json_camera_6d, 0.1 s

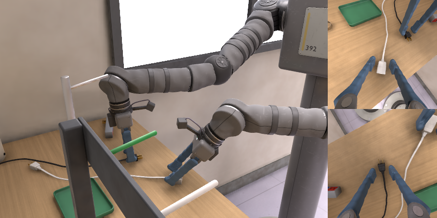R -113 146 984, 12 90 41, 27 37 -89, 41. L 26 190 883, -60 68 42, 15 -42 89, 45. Camera 575, -1 -91 -42
{"right": {"position": [-0.113, 0.146, 0.984], "rotation": [0.956, -0.215, 0.201, 0.271, 0.373, -0.887], "gripper": 0.041}, "left": {"position": [0.026, 0.190, 0.883], "rotation": [-0.783, -0.603, -0.152, 0.152, -0.423, 0.894], "gripper": 0.045}}

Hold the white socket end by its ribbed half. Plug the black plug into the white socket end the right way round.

{"right": {"position": [-0.111, 0.155, 0.989], "rotation": [0.956, -0.213, 0.201, 0.270, 0.373, -0.888], "gripper": 0.041}, "left": {"position": [0.021, 0.197, 0.887], "rotation": [-0.781, -0.606, -0.153, 0.150, -0.419, 0.895], "gripper": 0.045}}
